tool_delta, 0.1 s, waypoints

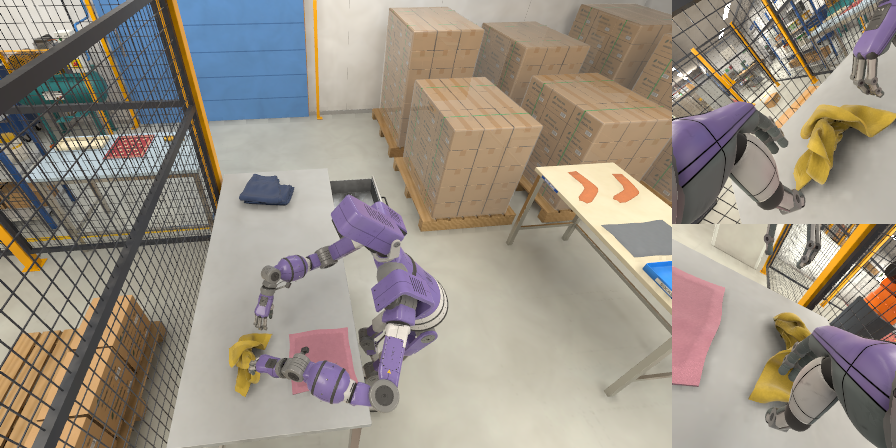R -296 1378 855, -2 100 -7, -29 -8 -95, 45, tips 15 17 124, 21 78 125, 4 78 125, -12 78 122. L -256 1299 597, -25 97 8, 91 26 -32, 59, tips 15 -10 124, 21 -84 125, 4 -84 125, -13 -85 122. Base. Camera 2262, 0 68 74, 100 -1 0

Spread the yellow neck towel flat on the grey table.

R497512512499499503501t500499500i500500500r500500500 L500500500500501500501t500499500i500501500m500500500r500501500 B499500500
